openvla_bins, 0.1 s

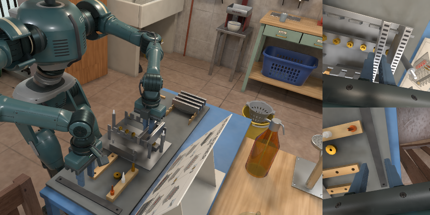R -232 216 833, -10 83 55, -45 46 -77, 34. L -51 85 1051, -10 82 56, 88 34 -34, 11. Base. Camera 759, 10 -83 -56

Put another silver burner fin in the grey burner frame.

128 128 128 128 128 128 78 128 128 128 128 128 128 62 128 128 128
